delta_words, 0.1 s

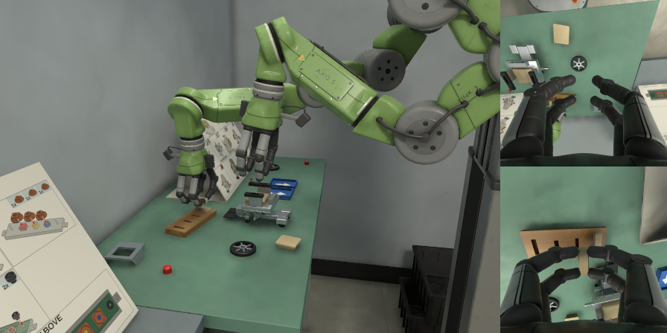R -135 391 963, 5 99 11, 42 -12 90, 10, tips 18 -13 130, 18 12 130, -18 13 130, -18 -13 131. L 7 246 779, -16 99 3, -33 -3 -95, 23, tips 19 20 147, 18 -20 147, -18 -20 147, -18 19 146. Base. Camera 1245, 0 29 96, 100 1 0

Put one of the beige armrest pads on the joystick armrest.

R right 38 up 44 away 10 tipnear 1 ccw 2 close 10t500510493i500484491m500483490r500518488 L right 0 tipaway 0 open 1t500500500i500500500m500500500r500500500 B500500500
